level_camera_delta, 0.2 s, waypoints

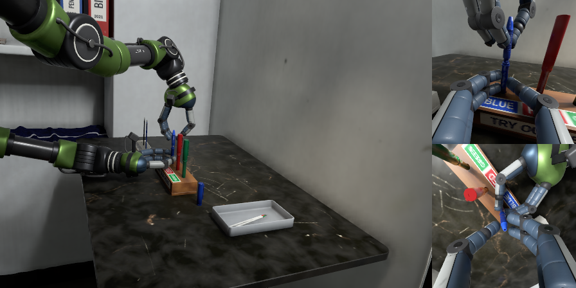R -96 280 987, -8 100 -2, -98 -7 16, 11, tips 0 -15 146, 12 13 147, -12 14 147. L -103 348 977, 83 -1 56, 56 1 -83, 4, tips 0 11 145, 12 -10 146, -12 -10 146. Base. Camera 1161, 3 29 96, 100 -9 0

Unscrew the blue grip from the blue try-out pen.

R500500500500500500499t500501499i500500500m500500500 L499506500499500499496t500486494i500512495m500511495 B500500500
